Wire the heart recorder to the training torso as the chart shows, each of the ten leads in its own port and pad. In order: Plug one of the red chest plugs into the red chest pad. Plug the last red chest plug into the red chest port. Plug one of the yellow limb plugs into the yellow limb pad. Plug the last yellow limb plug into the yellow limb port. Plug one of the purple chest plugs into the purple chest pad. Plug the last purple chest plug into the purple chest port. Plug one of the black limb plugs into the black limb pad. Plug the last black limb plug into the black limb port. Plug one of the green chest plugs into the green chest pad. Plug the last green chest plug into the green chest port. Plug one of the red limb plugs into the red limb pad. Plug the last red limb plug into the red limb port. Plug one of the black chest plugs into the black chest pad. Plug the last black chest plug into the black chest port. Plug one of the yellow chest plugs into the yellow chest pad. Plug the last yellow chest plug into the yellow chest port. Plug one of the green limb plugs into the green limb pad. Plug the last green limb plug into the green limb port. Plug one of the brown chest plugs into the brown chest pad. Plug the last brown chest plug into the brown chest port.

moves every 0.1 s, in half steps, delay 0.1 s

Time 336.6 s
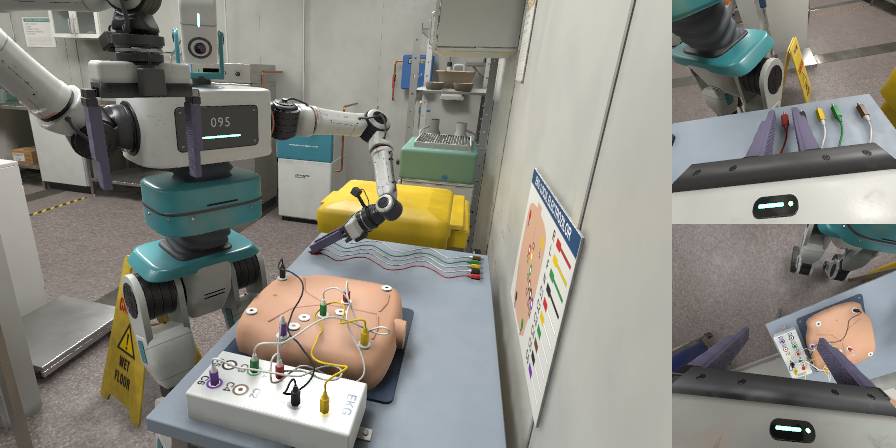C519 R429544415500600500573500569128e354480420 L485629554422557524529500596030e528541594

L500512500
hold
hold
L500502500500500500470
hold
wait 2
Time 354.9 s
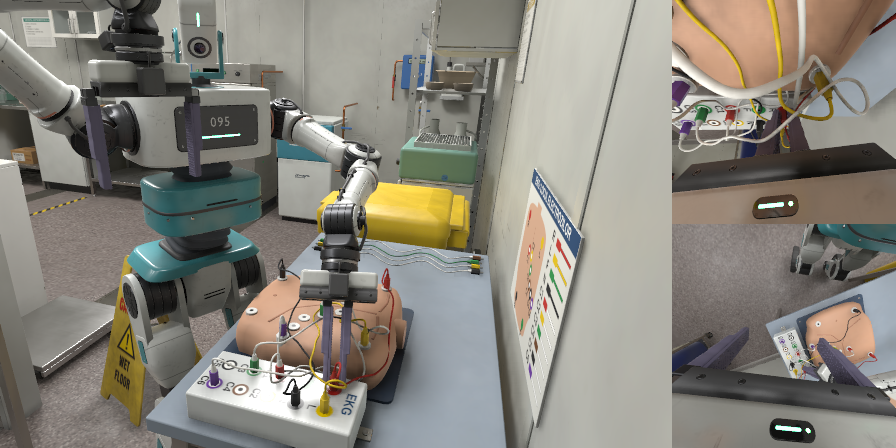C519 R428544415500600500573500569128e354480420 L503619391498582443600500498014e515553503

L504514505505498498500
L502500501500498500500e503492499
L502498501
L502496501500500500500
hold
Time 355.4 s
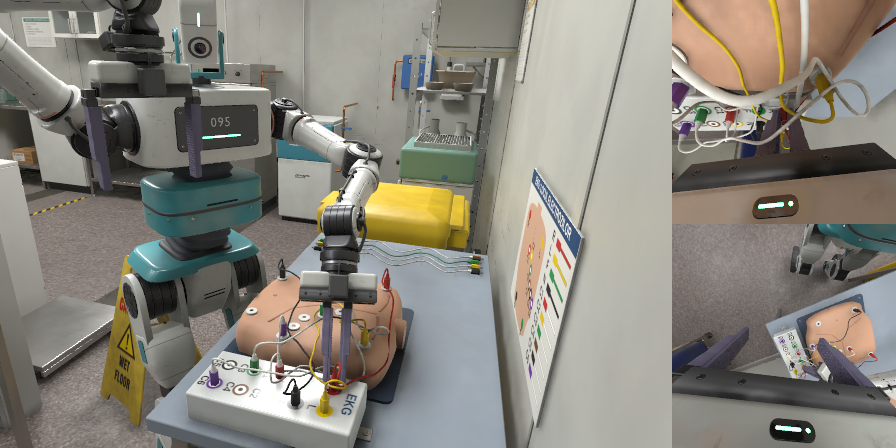C519 R429544415500600500573500569128e354480420 L503619391499582443600500498013e516552504

hold
L502496501500500500511
hold
hold
hold
hold
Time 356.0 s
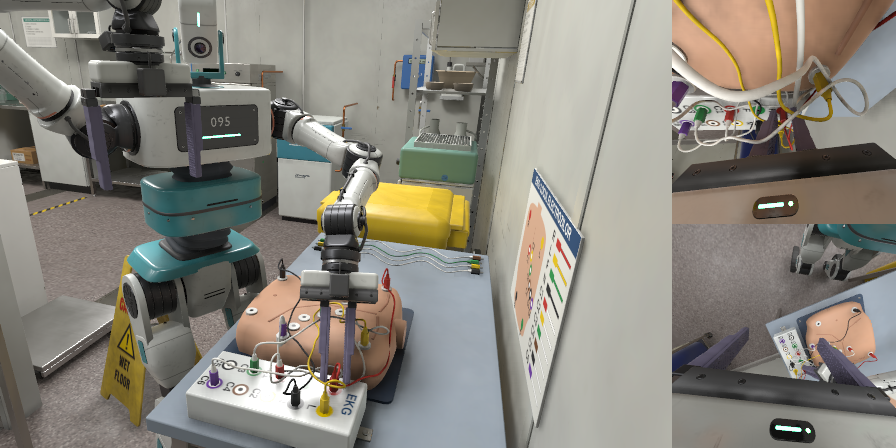C519 R429544415500600500573500569128e354480420 L503618391499582443600500498024e516552504

hold
L499488506
L499462518
L501434528507508499500
L501416532514518499500
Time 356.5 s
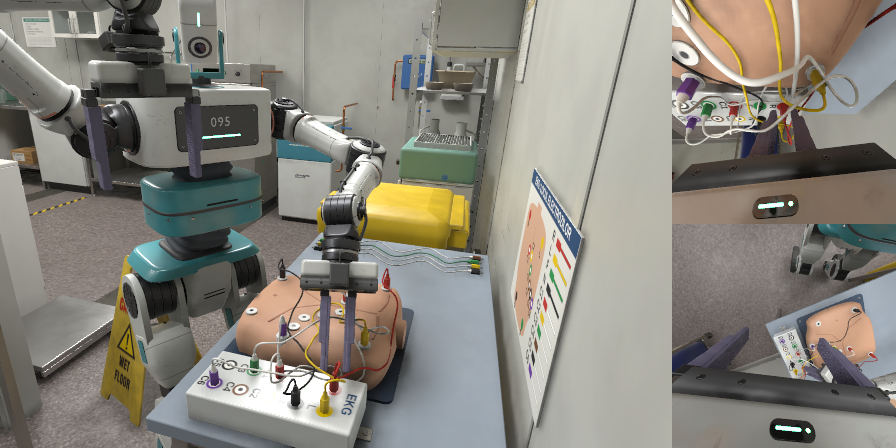C519 R429544415500600500573500569128e354480420 L503612394498582443600500497024e518550505

L508420540520524497500
L524440556524526497500
L540462569524528497500
L547478577523528494500e520472522
L548486580524528493500e518470521
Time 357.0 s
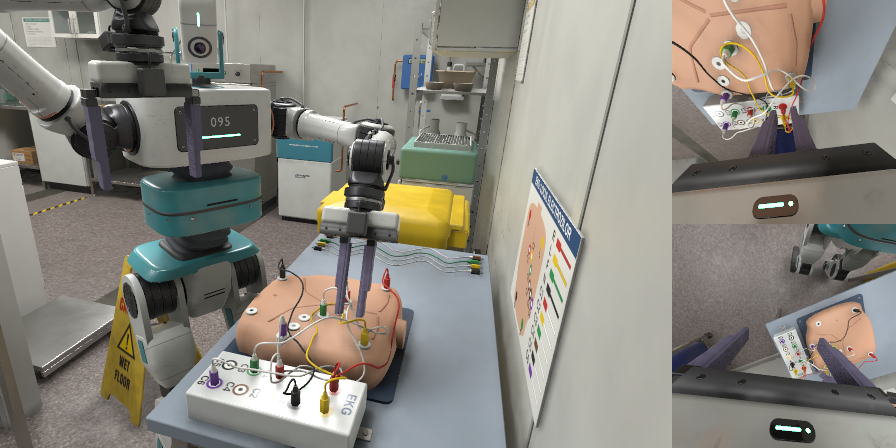C519 R429544415500600500573500569128e354480420 L510596409490592462597500474024e523539509

L550490579524528493500
L552494580523528492500
L552494580522528489500
L552496580523528487500
L552496580521528486500
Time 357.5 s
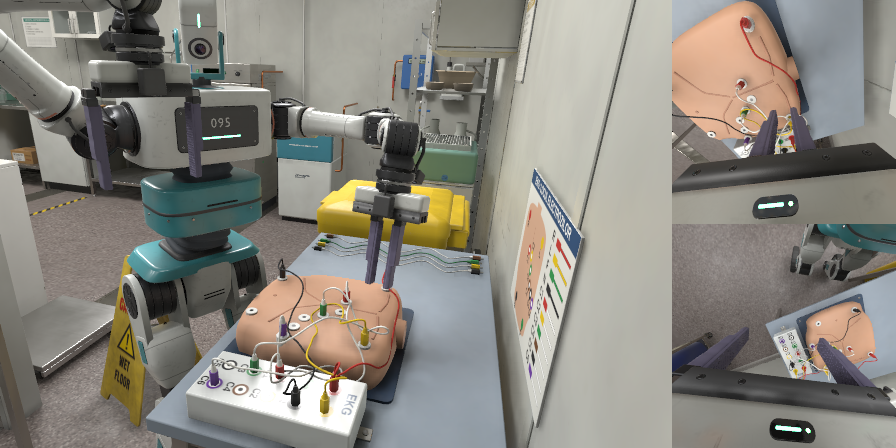C519 R429544415500600500573500569128e354481420 L524593431491598485586499449024e528533516

L552498580521528486500e514478528
L552498580519528485500
L551498578518528483500
L553500578518528483500
L552500580517528482500
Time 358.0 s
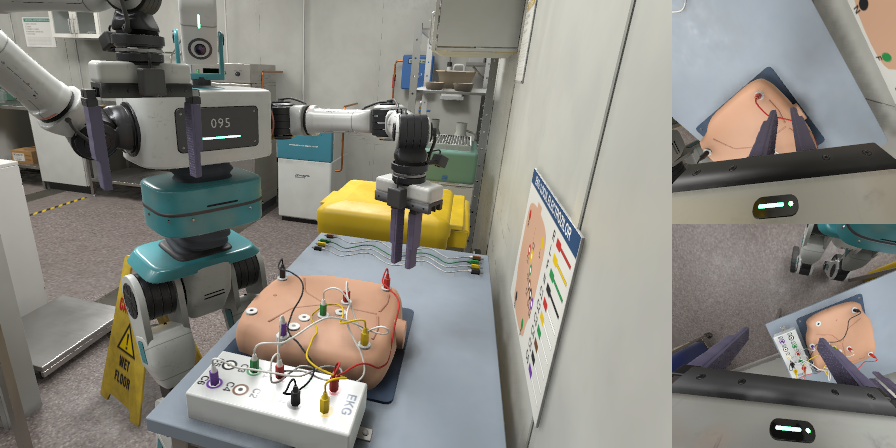C519 R429544415500600500573500569128e354481420 L538593453505600503569499427024e532529525

L552500580515528481500
L552500580515528481500e515486556
L550500579515526481500
L551502578513526480500
L553504578511528479500
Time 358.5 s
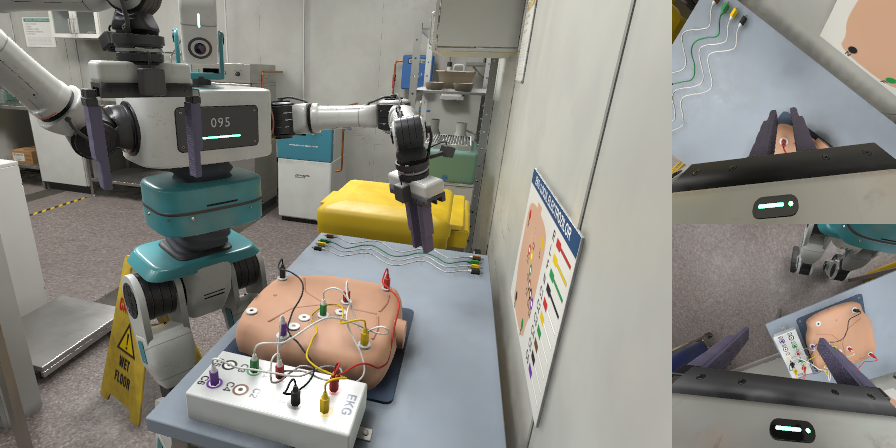C519 R429544415500600500573500569128e354480420 L552593476525596513547500412024e537526540

L552506580510528478500
L550508579508528477500
L551510578507528479500
L551512578507526479500e491504593
L552516580505526478500
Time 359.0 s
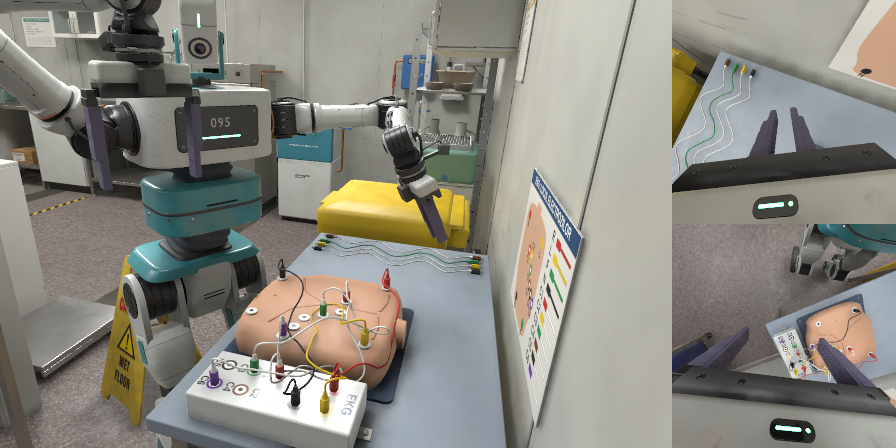C519 R429544415500600500573500569128e354480420 L567595498548587510521500402024e538528563

L551518578503528477500
L550524577502528476500
L551530575500528475500
L548538571500528475500
L545546569497526476500
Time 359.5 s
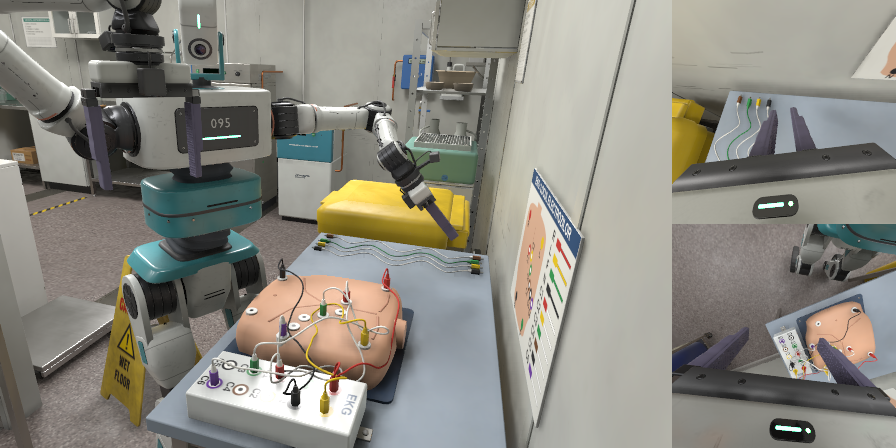C519 R429544415500600500573500569128e354481420 L581602519568574496494500400024e530533592

L540554560496526478500
L534564548496526478500
L521566532496522482500
L511558517497514489500
L503540506497508494500
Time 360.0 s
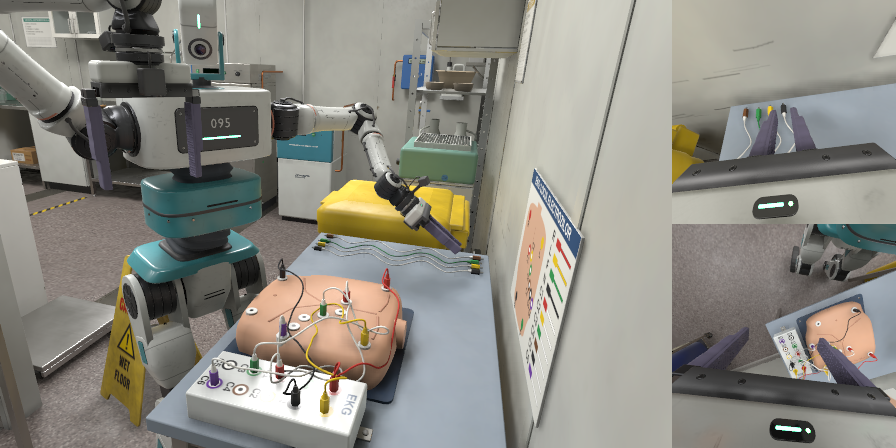C519 R429544415500600500573500569128e354481420 L589618533577559478472500404024e519537608

hold
L500502500501500498500
hold
hold
L530504491500500500505
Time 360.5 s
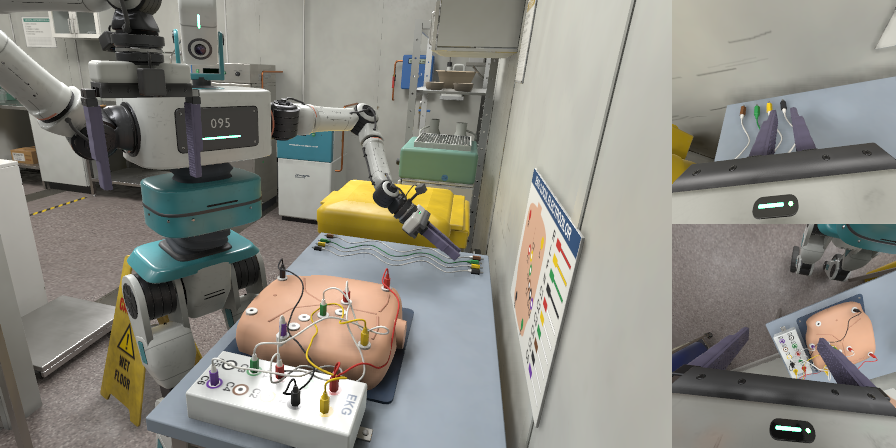C519 R429544415500600500573500569128e354481420 L590622533578557475470500405024e520537607

L559510484
L563518479
L554524484
L532528492
L510530498e516504475
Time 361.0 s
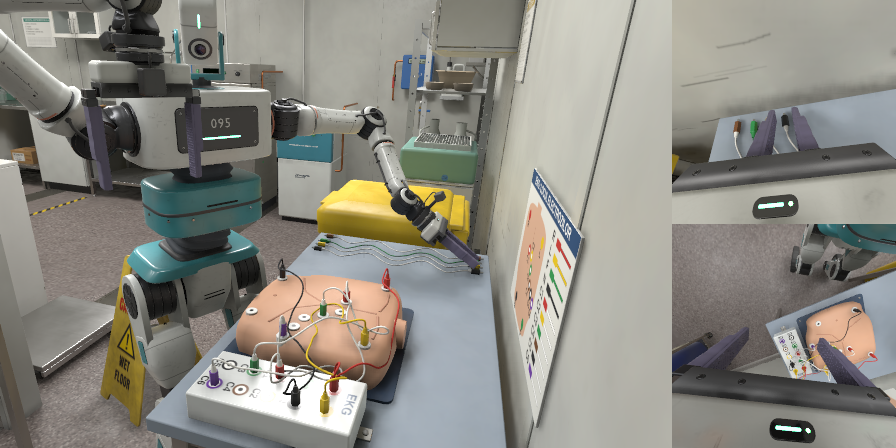C519 R429544415500600500573500569128e354481420 L603626529578557475470500405029e526539599

L500528500
L499520497
L499514502
hold
hold
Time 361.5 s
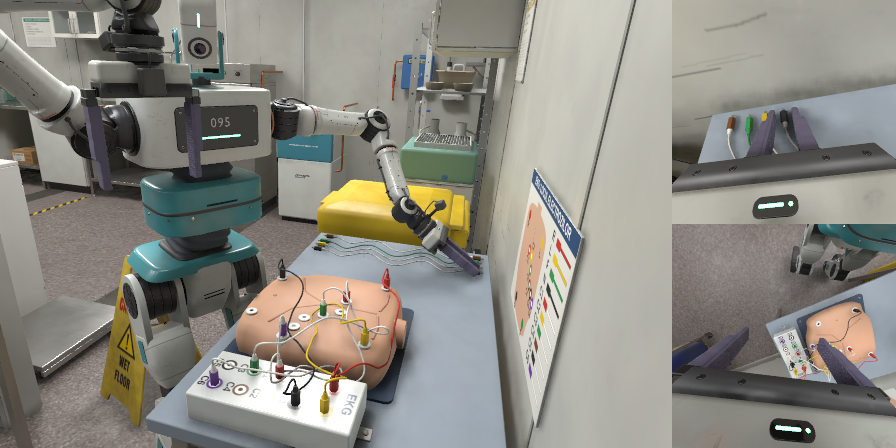C519 R429544415500600500573500569128e354480420 L603632529578557475470500405029e528540594

hold
L500502500499498502470
hold
L500502500502500501500
hold
L497502496
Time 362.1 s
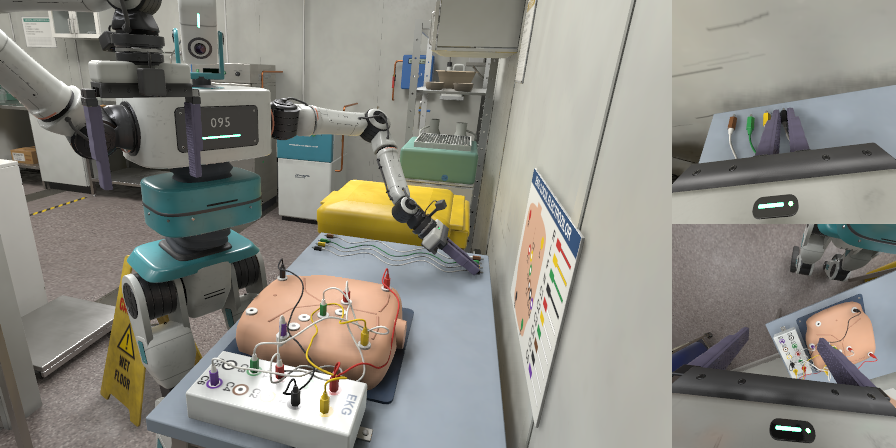C519 R429544415500600500573500569128e354480420 L604632529578557476471500404013e528540594

hold
L499488497500496504500
L499464497502490513500
L499446497506482519500
L494446494506478526500
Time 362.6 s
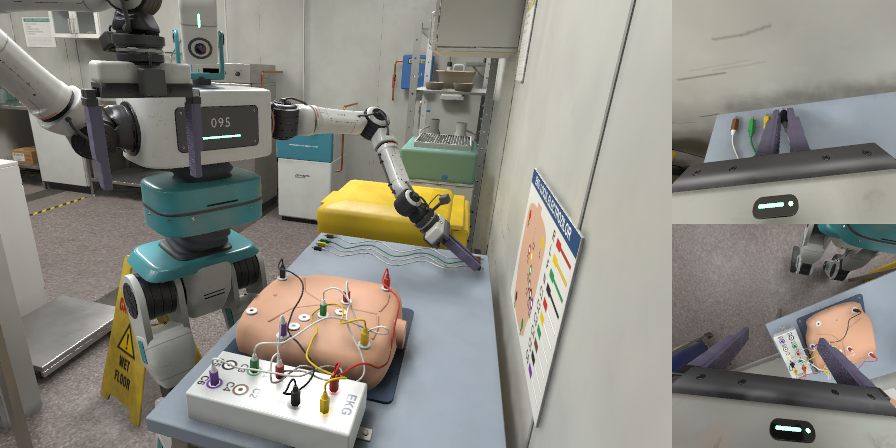C519 R429544415500600500573500569128e354480420 L603626529576562481476500403013e528539595

L489450492505476530500
L485448485505476530500
L478444481503474529500
L469440474502474530500
L460440465499476531500
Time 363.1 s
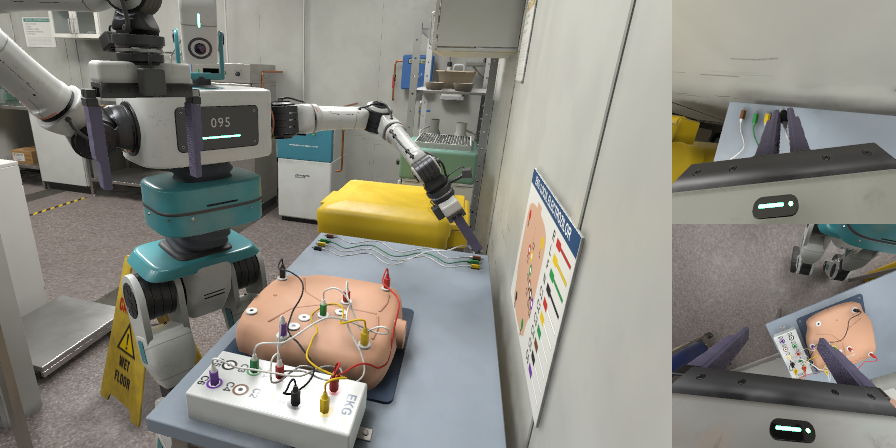C519 R429544415500600500573500569128e354480420 L599611525559581499499500400013e530534592

L453442457499476531500
L445446450498474529500e521466441
L435452443496474529500
L429458437494474528500
L423464432494476528500
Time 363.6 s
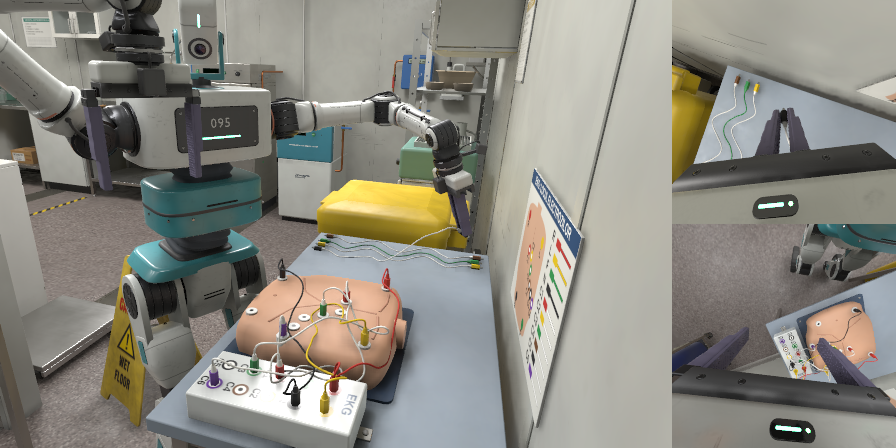C519 R429544415500600500573500569128e354481420 L584596511532594507522500403013e535526578

L419470427492476528500
L416478423489476528500
L415484422489476528500e505490448
L413488421489478526500e502488454
L414492420488478523500e501494455
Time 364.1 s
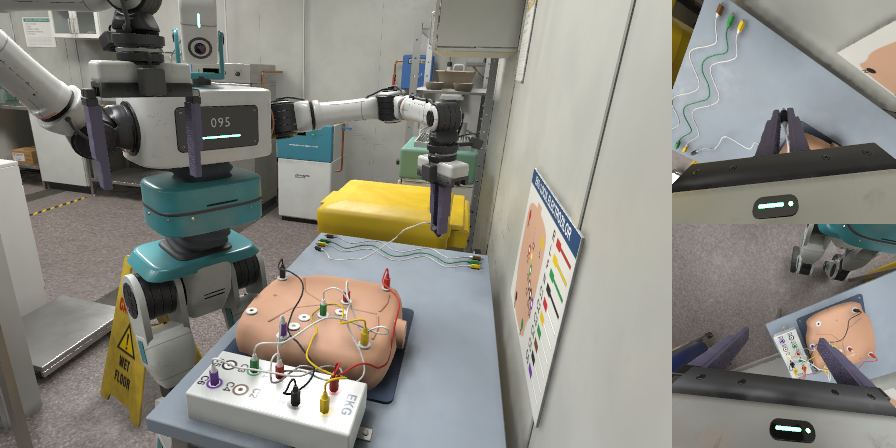C519 R429544415500600500573500569128e354480420 L561589490505600503544500410013e538522562

L414496420486478522500e501502460
L413500421486478522500e500504466
L413500421485480519500
L413502421485480519500
L413504421485482519500
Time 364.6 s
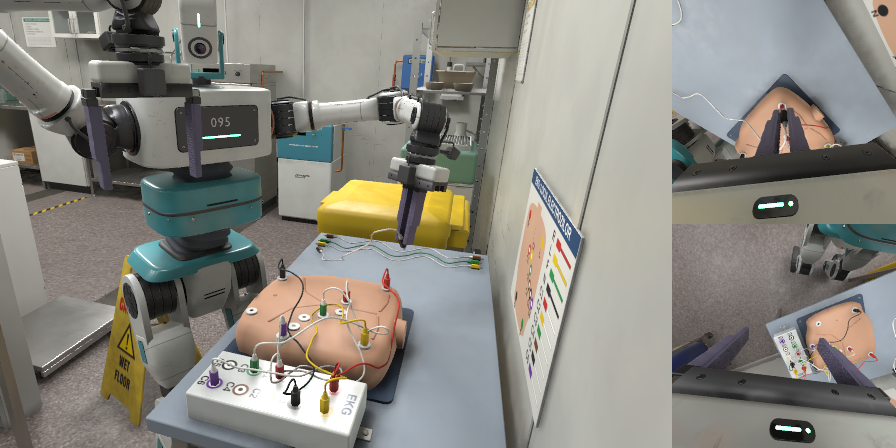C519 R429544415500600500573500569128e354480420 L537588468487599489562500421013e538522551

L415508422483482518500e498512470
L415510422483482516500e496508469
L415512422483482516500e496512466
L416516423483482514500
L416520423483482514500
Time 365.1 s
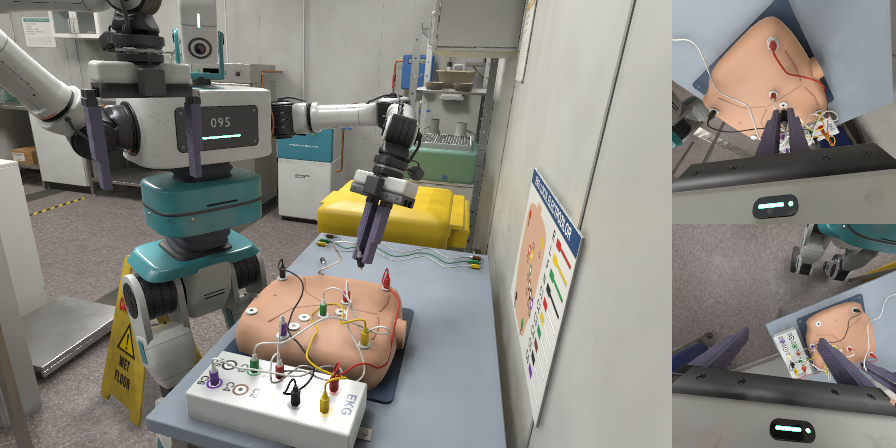C519 R429544415500600500573500569128e354480420 L513591446475593472575500433013e537525541

L417528426483482514500
L424538430483484511500e490524463
L434550437483484511500e490528463
L449556455486488509500
L471556473491492504500
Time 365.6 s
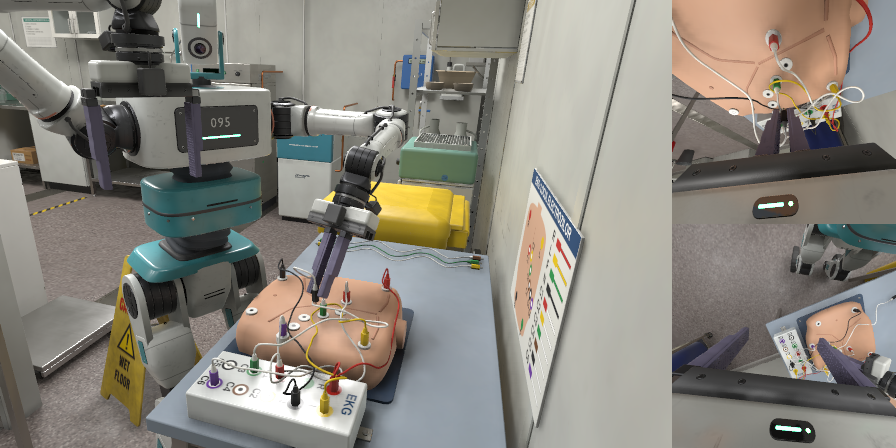C519 R429544415500600500573500569128e354480420 L492601427470584455584501446013e534532530

L482544491495496502500
L480518499497498501500
L476504503
L472500505
L480500503
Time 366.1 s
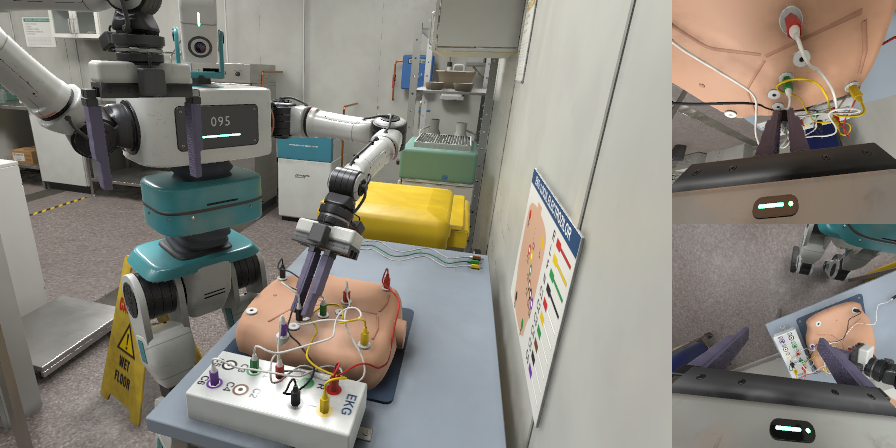C519 R429544415500600500573500569128e354480419 L485608425471582451586500449013e533537527

L492500502
hold
hold
hold
L508484498
L516468495
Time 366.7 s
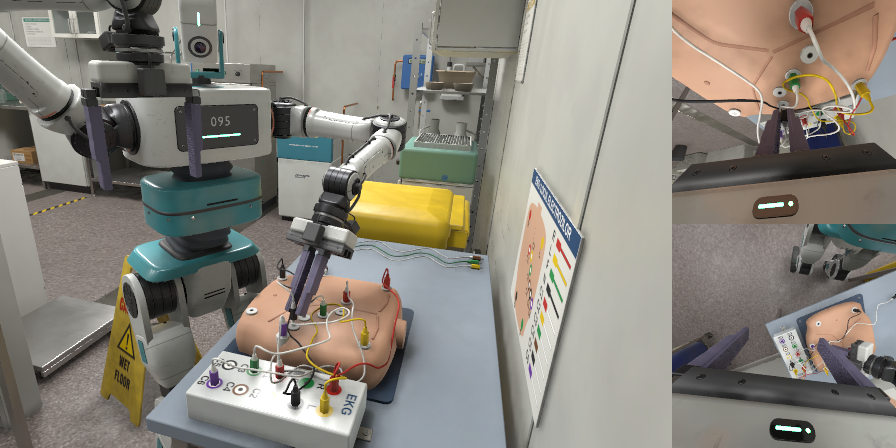C519 R429544415500600500573500569128e354480419 L483608426471582451586500448013e533537526

L520452493e504474505
Re499502502 L519438494e502468505
L511430497e502466508
L503434499e499468502
L500460500
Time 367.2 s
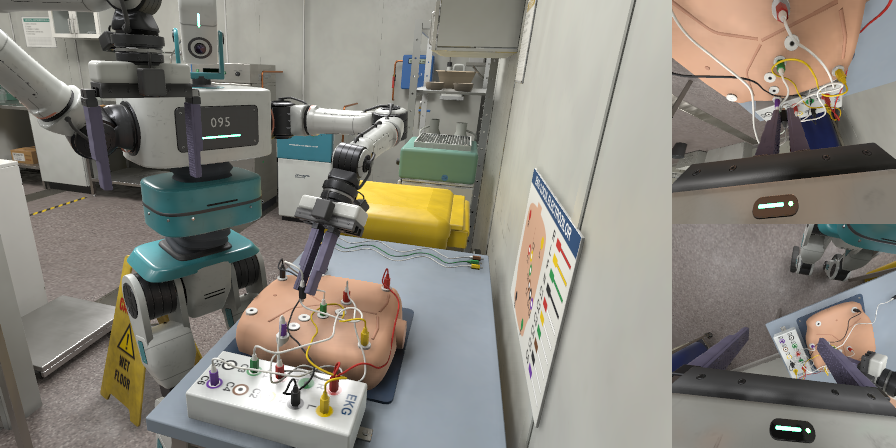C519 R429544415500600500573500569128e354480420 L488594424471582451586500449013e534530528

L500488500
hold
L500500500
hold
hold
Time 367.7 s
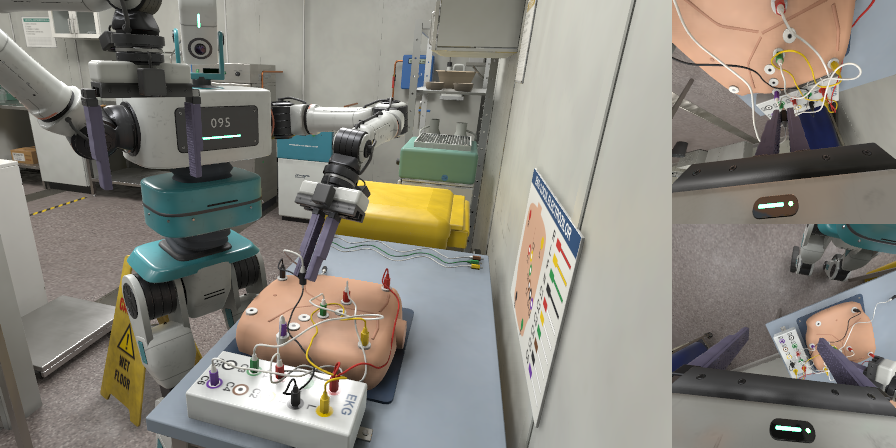C519 R429544415500600500573500569128e354480420 L488589425471582451586500448013e533528528

hold
hold
hold
hold
L486512504
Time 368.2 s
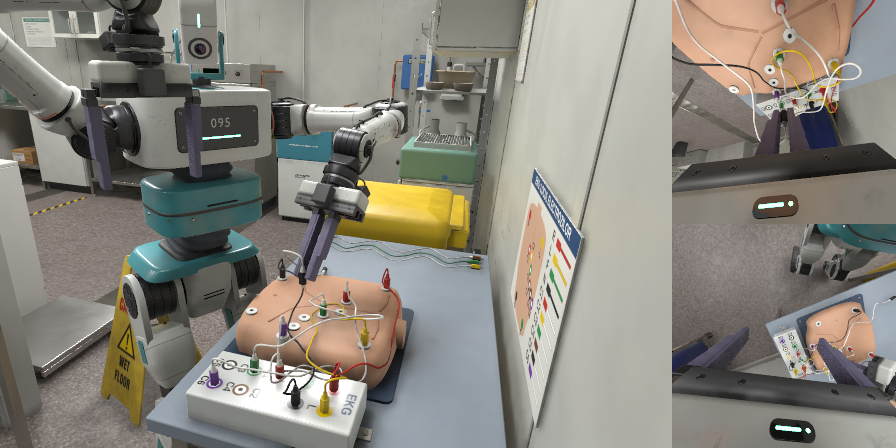C519 R429544415500600500573500569128e354480420 L488589425471582451586500448013e533528528

L473526508
L473540508
L484548505
L494552503
L500550500
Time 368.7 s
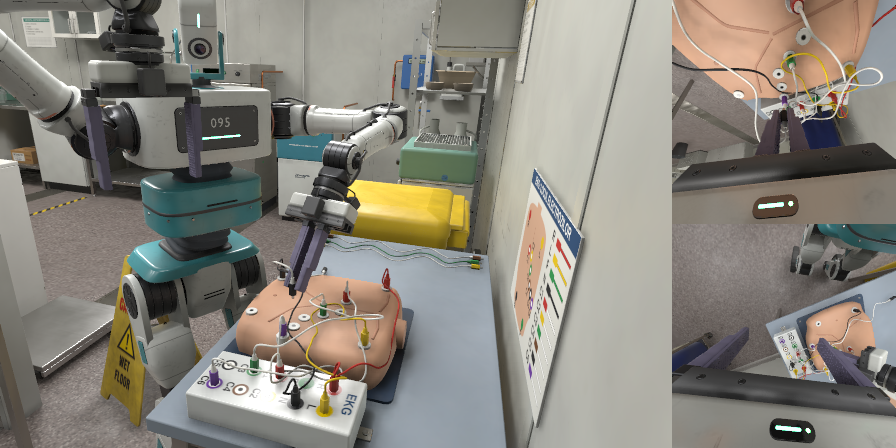C519 R429544415500600500573500569128e354480420 L483597426471582451586500448013e533531527

L503540499e499512497
L505528498
L504514500
hold
L500500500
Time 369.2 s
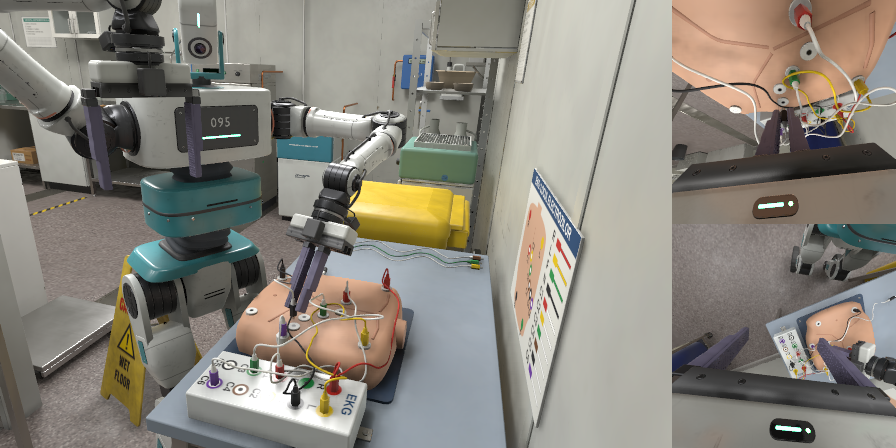C519 R429544415500600500573500569128e354480420 L483607426470582451586500448013e533535526

hold
L500502500
L500510500
L501516498
L501516498
L500514500
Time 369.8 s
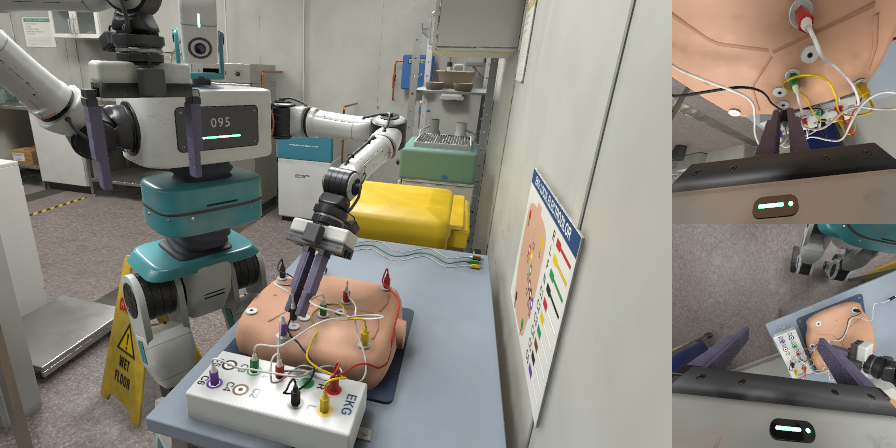C519 R429544415500600500573500569128e354480420 L483609426471582451586500448013e533536526

L501514503
L503514504501500498500
L503512504503500499500
hold
hold
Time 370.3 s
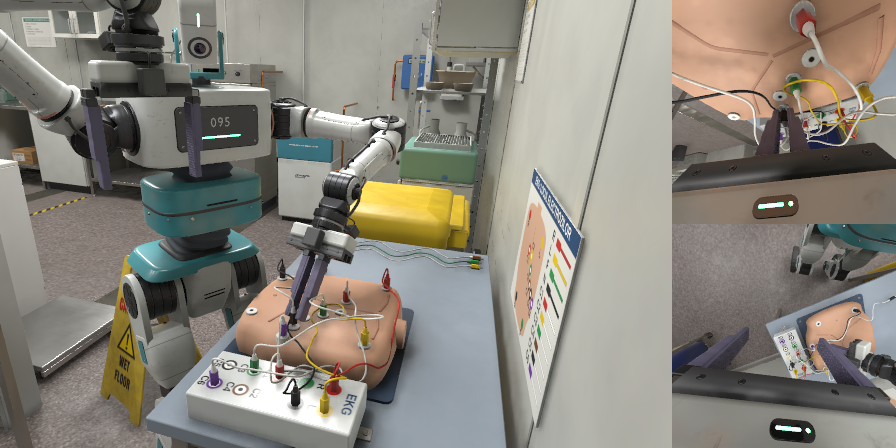C519 R429544415500600500573500569128e354480420 L483611426470582451586500448013e533538526

L504518505504500497500
L505526507506500497500
L506532510508500498500
L507538513511500497500
L509538514
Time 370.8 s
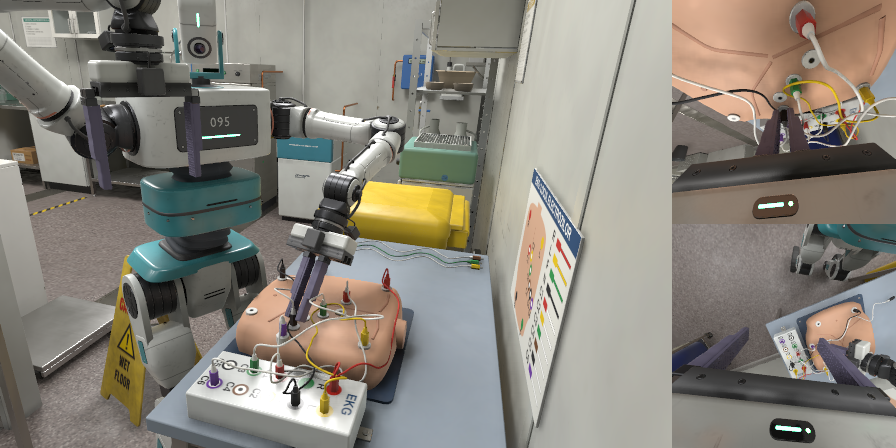C519 R428544415500600500573500569128e354480420 L483612426470582451585500448013e533538526

L508528511508498498500
L503514506504498497500
L500502500501500498500
L500498500500500500500
hold
